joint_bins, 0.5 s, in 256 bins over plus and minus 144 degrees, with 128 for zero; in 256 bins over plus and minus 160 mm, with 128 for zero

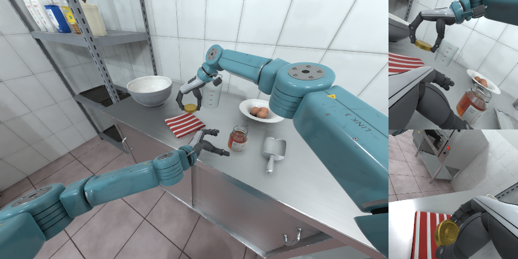R joints 109 16 -104 38 135 -68 -56, 663 -116 1015, 0 0 -100, 32 95 0, 52, tips 16 8 124, 20 76 126, 4 75 125. L joints 68 12 -83 105 3 -43 136, 469 -191 970, -2 -94 -35, -100 3 -1, 93, tips 15 7 124, 21 -101 126, 4 -101 126. Torso joints 258. Camera 170 -19 1320, 73 -18 -66, -23 -97 0

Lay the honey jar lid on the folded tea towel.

126 127 118 135 124 146 149 99 128 128 128 128 128 128 128 128 128 128 132 128 135 128 126 128 248 128 128 128 128 128 128 128 128 128 128
